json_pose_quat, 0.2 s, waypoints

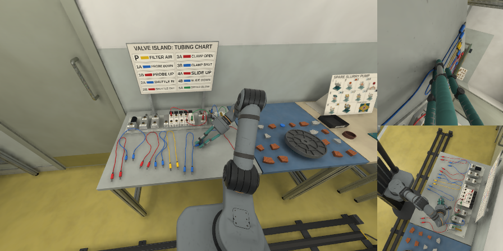R 489 59 23, -29 77 -57, -91 -3 41, 27. Base. Head -5 44. Camera 21 162 632, 72 -6 -69, -9 -100 0
{"arm": {"position": [0.489, 0.059, 0.023], "rotation": [0.157, -0.571, 0.677, 0.437], "gripper": 0.027}, "base": [0.000, 0.000, 0.000], "head": [-0.086, 0.767]}

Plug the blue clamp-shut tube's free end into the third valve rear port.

{"arm": {"position": [0.490, 0.059, 0.021], "rotation": [0.155, -0.571, 0.678, 0.435], "gripper": 0.018}}
